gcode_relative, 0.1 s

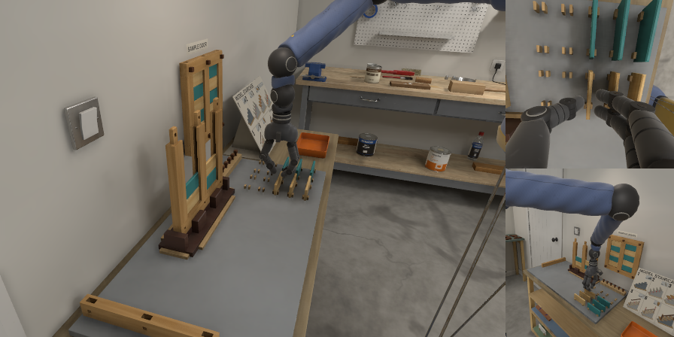R 675 -380 95, -3 0 -100, -100 0 3, 17, tips 0 -21 176, 15 19 179, -15 19 178. Base. Camera 492 643 637, 23 -85 -46, -96 -28 4

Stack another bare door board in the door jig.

G91 G1 X0.1 Y0.0 Z-4.4 A0.0 B0.0 C0.0 S17.1
